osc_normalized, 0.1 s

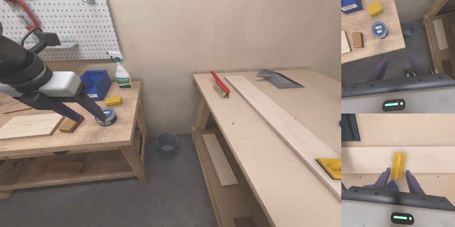R 304 -617 1085, 0 -1 -100, 100 -5 0, 56. L 406 259 1112, 31 0 -95, 0 -100 0, 74. Base. Head 0 44. Camera 152 0 1373, 72 0 -69, 0 -100 0

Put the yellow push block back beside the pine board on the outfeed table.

[-0.003, 0.048, 0.074, 0.000, 0.000, 0.000, 0.12, 0.000, 0.000, 0.000, 0.000, 0.000, 0.000, -0.15, 0.000, 0.000, 0.000, 0.000, 0.000]
